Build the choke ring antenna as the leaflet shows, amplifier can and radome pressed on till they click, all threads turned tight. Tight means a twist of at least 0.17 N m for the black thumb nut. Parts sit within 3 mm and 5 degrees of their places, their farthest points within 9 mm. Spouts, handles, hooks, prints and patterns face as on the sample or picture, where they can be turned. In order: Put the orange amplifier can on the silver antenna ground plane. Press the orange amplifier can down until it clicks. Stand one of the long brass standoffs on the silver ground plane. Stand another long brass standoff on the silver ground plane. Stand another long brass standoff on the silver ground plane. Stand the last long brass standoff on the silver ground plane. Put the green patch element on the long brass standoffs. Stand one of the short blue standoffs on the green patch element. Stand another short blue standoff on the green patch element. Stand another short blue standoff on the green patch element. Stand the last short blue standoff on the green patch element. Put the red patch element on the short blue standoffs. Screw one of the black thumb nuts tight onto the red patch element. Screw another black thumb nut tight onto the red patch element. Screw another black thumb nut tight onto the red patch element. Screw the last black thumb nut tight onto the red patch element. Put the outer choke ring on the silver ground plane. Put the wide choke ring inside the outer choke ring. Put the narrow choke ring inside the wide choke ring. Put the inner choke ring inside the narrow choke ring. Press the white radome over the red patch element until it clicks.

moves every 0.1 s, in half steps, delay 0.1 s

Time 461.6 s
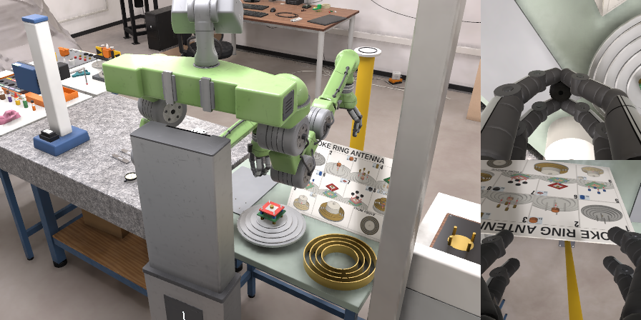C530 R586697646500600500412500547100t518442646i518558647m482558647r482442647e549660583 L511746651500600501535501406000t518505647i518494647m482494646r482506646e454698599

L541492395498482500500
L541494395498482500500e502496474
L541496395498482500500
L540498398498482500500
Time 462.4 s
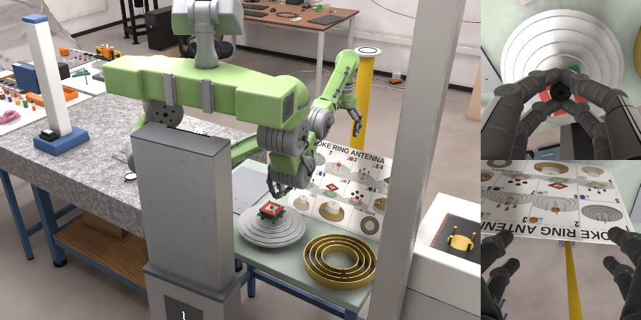C530 R586697646500600500412500547100t518442646i518558647m482558647r482442647e549660583 L528744611500600501557501418000t518505647i518494647m482494646r482506646e455695588

L503500486e504498499
Le504500501
hold
hold
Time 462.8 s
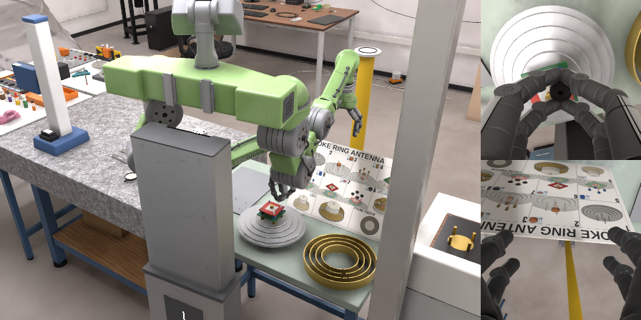C530 R586697646500600500412500547100t518442646i518558647m482558647r482442647e549660583 L529744607500600500558500419000t518505647i518494647m482494646r482506646e456695587

hold
hold
L496498499
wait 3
L498514500
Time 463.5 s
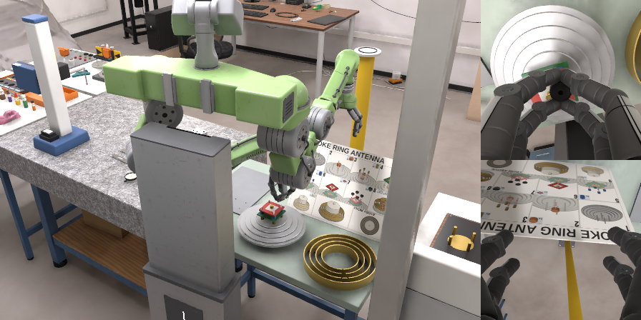C530 R586697646500600500412500547100t518442646i518558647m482558647r482442647e549660583 L529744607500600500558500419000t518505647i518494647m482494646r482506646e455695587

L498528500
L499530498
L499522498
L499518498
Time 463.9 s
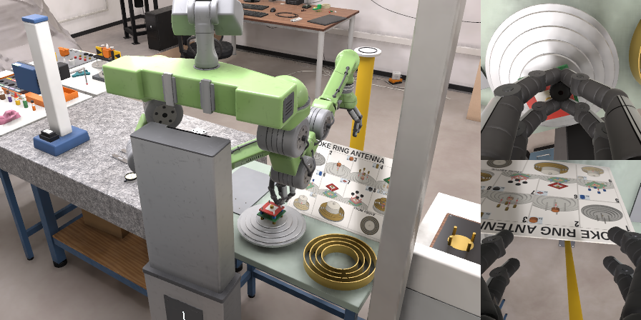C530 R586697646500600500412500547100t518442646i518558647m482558647r482442647e549660583 L529748607500600500558500419000t518505647i518494647m482494646r482506646e455697587

L496516499
hold
hold
L498502500t500493497i500511495m500510496r500491496
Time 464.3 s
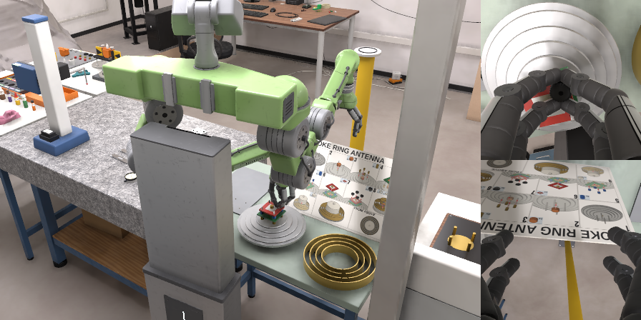C530 R586697646500600500412500547100t518442646i518558647m482558647r482442647e549660583 L529751607500600500558500419000t518505647i518494647m482495646r482506646e455698587

Lt500494498i500510496m500508497r500493497
Lt500492496i500513494m500511495r500490495
Lt500485492i500522488m500521489r500480489
L498500500500502500500t500478487i500532479m500531480r500470481
L498500500500508500500t500476485i500535476m500534477r500467478
L498500500500522500500t500476485
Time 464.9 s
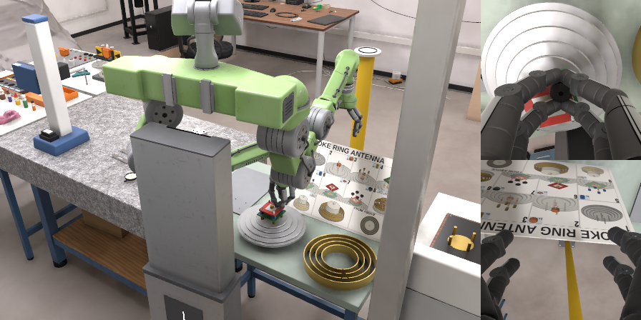C530 R586697646500600500412500547100t518442646i518558647m482558647r482442647e549660583 L529752607500600500557500418000t518504646i518495647m482496646r482506646e455698587

L498500500500558500500t500481489i500528483m500526484r500475485
L498498500500596500500t500483491i500526485m500524486r500476487
L499498498500616500500t500482490i500528484m500524486r500476486
L499498498500618500500t500480488i500531480m500527483r500473483
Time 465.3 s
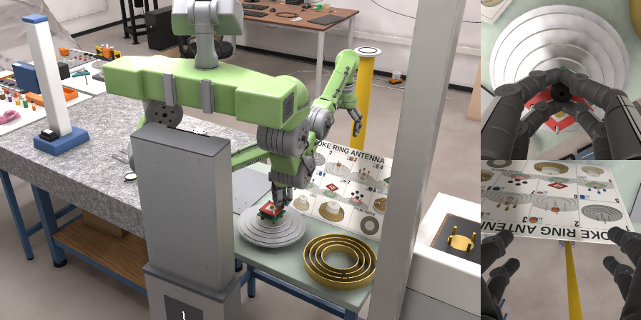C530 R586697646500600500412500547100t518442646i518558647m482558647r482442647e549660583 L529752607500600500513500401000t519504646i518494647m482498645r482505646e455700587

L499500498500620498500t500478487i500533478m500529480r500470480
L498500500500620498500t500478486i500534476m500531478r500468478
L498498500500620500500
L498498500500620500500m500530479
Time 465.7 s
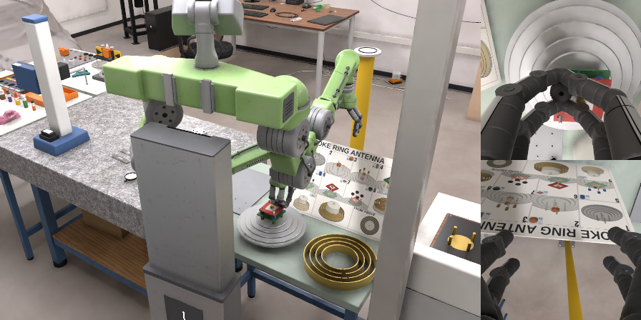C530 R586697646500600500412500547100t518442646i518558647m482558647r482442647e549660583 L529752607500600500435500424000t519502645i518496646m482498645r482505646e455703587

L498498500500620500500
L498498500500620500500
L496500499500620500500
L496500499500620500500i500535476
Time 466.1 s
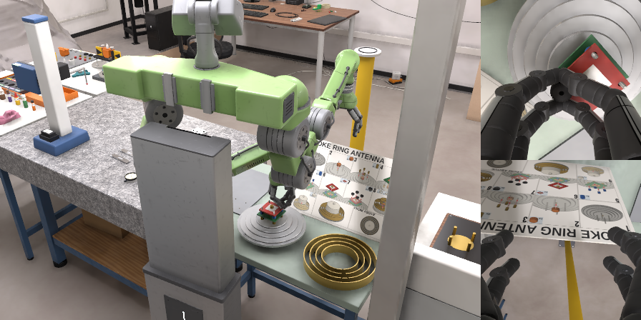C530 R586697646500600500412500547100t518442646i518558647m482558647r482442647e549660583 L529752607500600500400500498000t519503645i518495647m482498645r482506646e456706588

L498500500500622500500
L498500500500620500500
L498498500500620500500
L498500500500620500500
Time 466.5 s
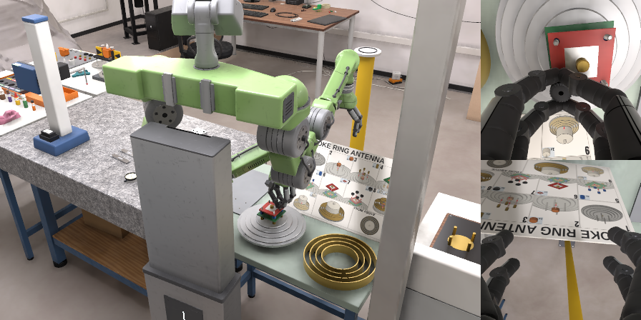C530 R586697646500600500412500547100t518442646i518558647m482558647r482442647e549660583 L529752607500600500426500567000t519503645i518494647m482498645r482507646e457709588

L498500500500620500500
L496498499502620500500e502504500
L498498500502620500500
L498500500500620500500e502498500
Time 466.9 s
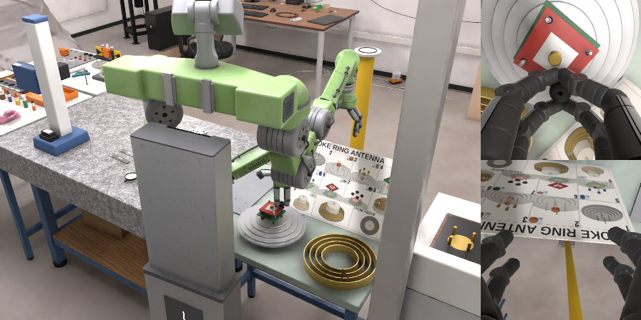C530 R586697646500600500412500547100t518442646i518558647m482558647r482442647e549660583 L529752607500600500501500600000t519503645i518494647m482497645r482507646e458711588

L498500500500620500500
L496498499500618498500
L498500500500620500500
L498500500500620500500
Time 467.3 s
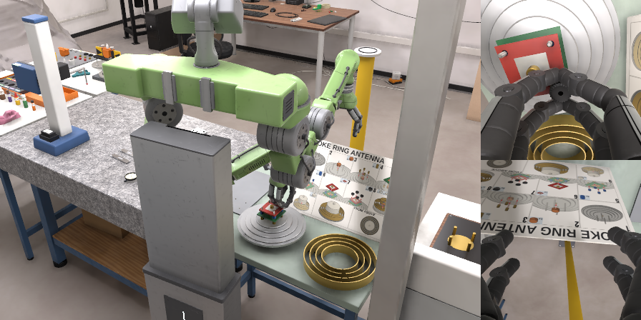C530 R586697646500600500412500547100t518442646i518558647m482558647r482442647e549660583 L529752607500600500582500558000t519503645i518494647m482498645r482507646e458712588

L498498500500620500500
L496498499500620500500
L498498500500620500500
L498498500500612500500
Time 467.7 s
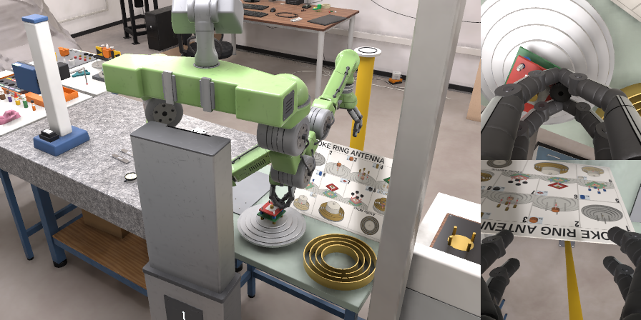C530 R586697646500600500412500547100t518442646i518558647m482558647r482442647e549660583 L529752607500600500597500477000t519503645i518494647m482498645r482507646e459715588

L498498500500574500500
hold
hold
hold
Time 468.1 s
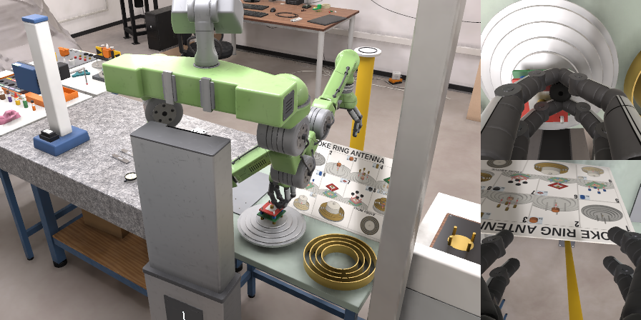C530 R586697646500600500412500547100t518442646i518558647m482558647r482442647e549660583 L529752607500600500579500438000t519503645i518494647m482498645r482507646e460717588

Lt499481488i500533478m500528481r500469480
L498500500500488500500t499492495i500518489m500514492r500483491
L498500500500448500500t499505500i500500497m500496499r500500498
L498498500500404500500t500510501i500493499m500490501r500506500
L498498500500380500500i500493500m500489502r500509501
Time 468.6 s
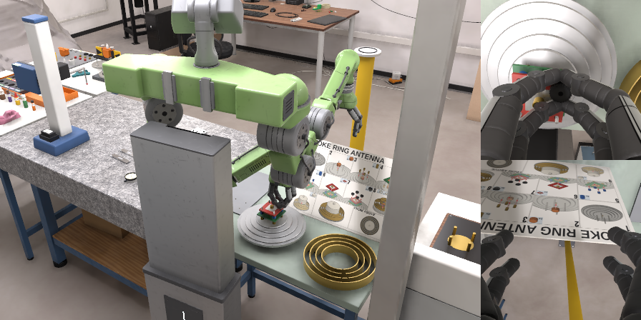C530 R586697646500600500412500547100t518442646i518558647m482558647r482442647e549660583 L529752607499600500591501458000t519506645i518493646m482497644r482505645e459716588

L498498500500376498500m500491502r500509502
L496500499500376498500m500496501r500504501
L496500499500376500500
L498498500500376500500
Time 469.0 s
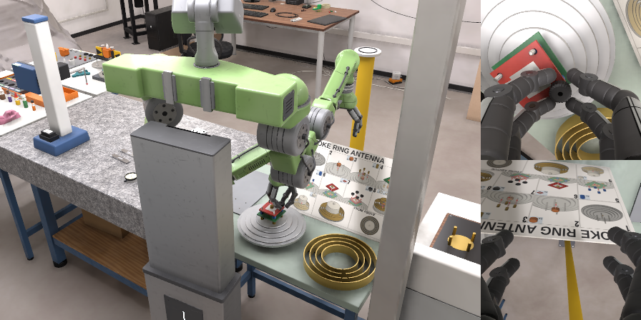C530 R586697646500600500412500547100t518442646i518558647m482558647r482442647e549660583 L529752607500600500590500543010t519513646i518487646m482486647r482514646e458712588

L499498498500376500500
L499500498500376500500r500499500
L497500497500376500500
L496498499500376500500
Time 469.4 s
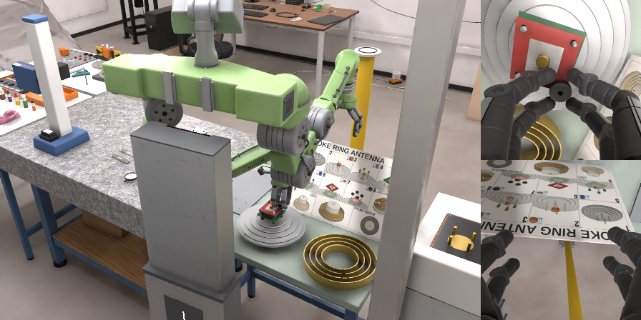C530 R586697646500600500412500547100t518442646i518558647m482558647r482442647e549660583 L529752607500600500525500597010t519513646i518487646m482486647r482514647e457708588

L496498499500376500500
L498500500500376500500
L498498500500376500500
L498498500500374500500
